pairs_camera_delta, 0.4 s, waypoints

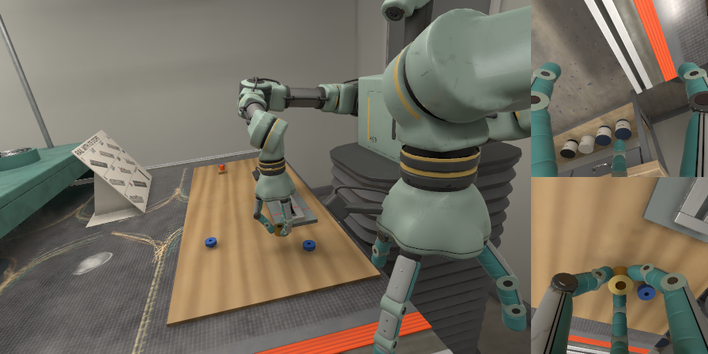R 34 125 694, 11 93 36, 99 -10 -5, 22, tips 0 -17 146, 17 10 146, -18 10 146. L 172 139 308, 12 93 36, -19 -34 92, 142, tips 0 82 147, 71 -41 147, -71 -41 147. Base. Camera 436, -12 -93 -36

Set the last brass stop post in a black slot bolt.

R: position x=+20 y=-65 z=+75 rotation rx=+0.2 ry=+0.1 rz=-0.2 grip=-15 thumb thumb_x=+0 thumb_y=+15 thumb_z=-8 index index_x=-20 index_y=-11 index_z=-12 middle middle_x=+20 middle_y=-12 middle_z=-11 | L: position x=+0 y=+0 z=+0 | base forward=+0 left=+0 turn_left=+0.0
